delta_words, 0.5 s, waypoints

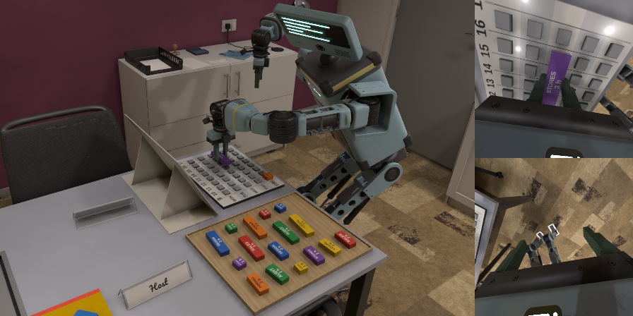R 129 715 2004, 1 100 -1, 16 1 99, 110. L -35 891 1575, 1 100 0, 82 0 57, 30. Base. Camera 945, 2 50 87, 100 -4 0

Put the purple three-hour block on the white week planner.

R right 0 L right 1 down 22 near 1 tipaway 0 close 10 B500500500
